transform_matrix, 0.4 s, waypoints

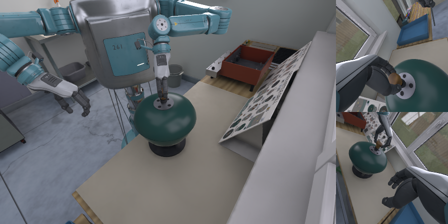R 481 -241 1142, -1 0 -100, 52 85 0, 39, tips 15 20 125, 24 73 125, 6 74 125. L 454 56 1105, -1 1 -100, -97 24 1, 33, tips 16 -24 124, 24 -70 125, 7 -72 125. Base. Camera 962 -100 1492, -69 24 -68, 37 93 -5
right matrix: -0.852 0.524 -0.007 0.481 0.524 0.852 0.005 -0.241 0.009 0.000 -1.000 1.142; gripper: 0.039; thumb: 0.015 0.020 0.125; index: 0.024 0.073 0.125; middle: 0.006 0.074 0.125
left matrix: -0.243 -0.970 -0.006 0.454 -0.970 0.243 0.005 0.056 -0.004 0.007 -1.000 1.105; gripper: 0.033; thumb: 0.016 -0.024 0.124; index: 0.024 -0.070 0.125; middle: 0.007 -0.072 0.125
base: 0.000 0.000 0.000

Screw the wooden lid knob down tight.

right matrix: -0.852 0.524 -0.007 0.481 0.524 0.852 0.004 -0.240 0.008 0.000 -1.000 1.142; thumb: 0.015 0.021 0.125
left matrix: -0.873 -0.487 -0.004 0.453 -0.487 0.873 0.006 0.059 0.001 0.007 -1.000 1.105; gripper: 0.017; thumb: 0.016 -0.041 0.120; index: 0.023 -0.060 0.123; middle: 0.006 -0.062 0.123
